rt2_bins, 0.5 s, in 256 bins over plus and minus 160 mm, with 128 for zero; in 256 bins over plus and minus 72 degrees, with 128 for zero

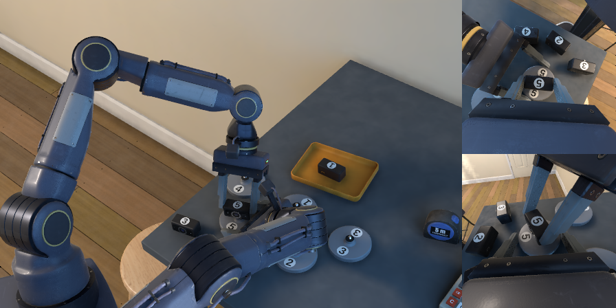R 462 258 887, -49 70 -52, 82 57 0, 89. L 457 267 925, -25 -43 -87, -86 50 0, 59. Camera 357 -824 2162, 7 71 -70, 97 -20 -11

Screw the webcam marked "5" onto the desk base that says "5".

0 128 128 128 128 128 128 87 128 128 128 128 128 128 83
